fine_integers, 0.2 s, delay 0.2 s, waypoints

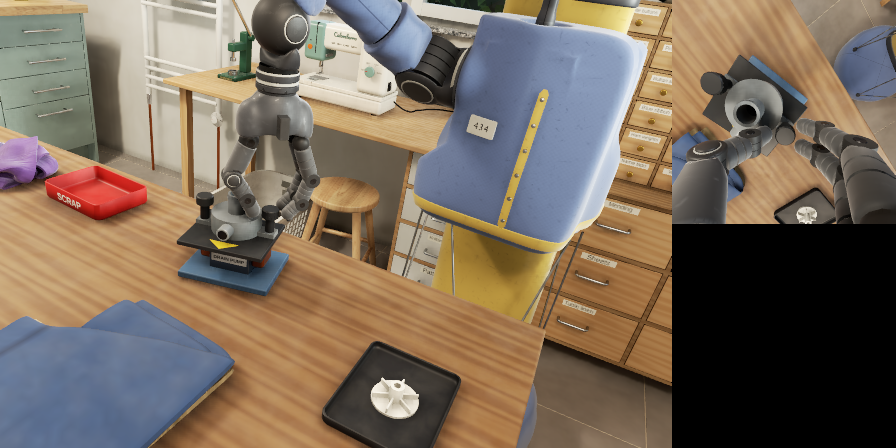R 712 -191 933, 0 -1 -100, -82 57 0, 30, tips 0 -27 177, 15 25 178, -15 25 178. Camera 1272 257 1285, -77 -45 -46, -55 83 11
71184,-19112,93332,14464,-27812,86,3002,0,-2709,17677,1517,2545,17809,-1517,2543,17808

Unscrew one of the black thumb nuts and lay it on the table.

71162,-19167,93351,14373,-27881,78,2386,0,-2209,17677,1517,2045,17809,-1517,2043,17809
